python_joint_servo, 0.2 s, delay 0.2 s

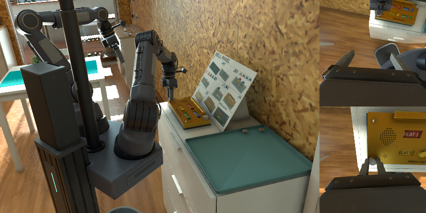R joints -44 67 -29 64 11 62 52, 539 67 863, 0 0 -100, -48 -88 0, 22. L joints 1 -15 13 110 -11 72 -19, 336 213 1123, 27 -15 -95, -50 -86 0, 110. Torso joints 486. Base. Camera -556 -874 1493, 66 62 -43, 66 -75 -7
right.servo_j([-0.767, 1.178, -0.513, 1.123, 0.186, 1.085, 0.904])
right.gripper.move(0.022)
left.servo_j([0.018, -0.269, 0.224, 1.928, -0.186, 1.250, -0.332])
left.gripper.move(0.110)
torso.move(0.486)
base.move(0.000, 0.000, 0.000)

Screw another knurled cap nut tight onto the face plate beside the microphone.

right.servo_j([-0.864, 1.251, -0.739, 1.115, 0.432, 1.125, 1.775])
right.gripper.move(0.000)
left.servo_j([0.019, -0.269, 0.223, 1.930, -0.186, 1.248, -0.333])
